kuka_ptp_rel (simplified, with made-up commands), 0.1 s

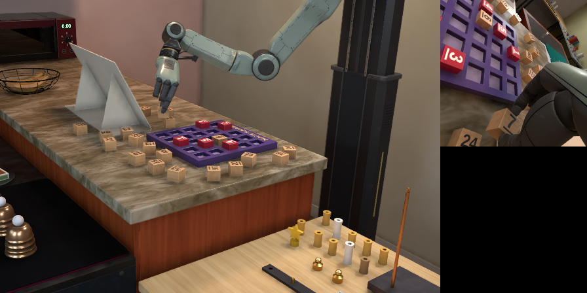R joints 35 32 82 39 -100 -89, 644 -245 86, 22 -13 -97, 49 87 -1, 18, tips 19 31 148, 20 82 149, 8 54 77, -13 51 69. Torso joints 776. Base. Camera 1623 1278 585, -59 -73 -33, -78 62 4

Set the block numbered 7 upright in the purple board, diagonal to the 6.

PTP_REL {A1 -3.07, A2 -3.18, A3 5.22, A4 -4.06, A5 3.14, A6 8.59}
GRIP(2.3)
